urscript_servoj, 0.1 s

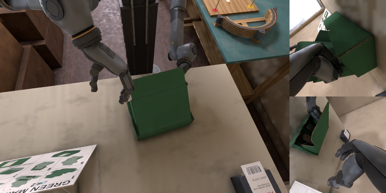R joints 31 71 -30 132 62 -68 -21, 534 -195 1122, 39 -32 -86, 32 93 -20, 63, tips 17 7 124, 27 86 125, 6 86 124, -16 87 121. L joints -26 0 -22 94 -51 21 -46, 495 79 907, 99 13 -9, -13 99 -2, 0, tips 17 -38 123, 24 -52 123, 6 -53 124, -13 -56 120. Torso joints 771. Base. Camera 776 -147 1520, -45 10 -89, 20 98 1
servoj([0.5444, 1.2353, -0.5273, 2.3125, 1.0812, -1.1939, -0.3699]) # right
rq_move(89) # right
set_thumb([0.017, 0.007, 0.124]) # right
set_index([0.027, 0.086, 0.125]) # right
set_middle([0.006, 0.086, 0.124]) # right
set_ring([-0.016, 0.087, 0.121]) # right
servoj([-0.4525, -0.0057, -0.3856, 1.6403, -0.8904, 0.3679, -0.8058]) # left
rq_move(255) # left
set_thumb([0.017, -0.038, 0.123]) # left
set_index([0.024, -0.052, 0.123]) # left
set_middle([0.006, -0.053, 0.124]) # left
set_ring([-0.013, -0.056, 0.120]) # left
set_torso([0.771])
set_base([0.000, 0.000, 0.0000])

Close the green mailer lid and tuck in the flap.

servoj([0.6472, 1.1614, -0.5791, 2.2919, 1.0739, -1.3367, -0.1788]) # right
rq_move(88) # right
servoj([-0.4493, -0.0067, -0.3819, 1.6349, -0.8892, 0.3650, -0.8061]) # left
set_thumb([0.019, -0.058, 0.115]) # left
set_index([0.023, -0.039, 0.118]) # left
set_middle([0.006, -0.043, 0.119]) # left
set_ring([-0.013, -0.055, 0.120]) # left
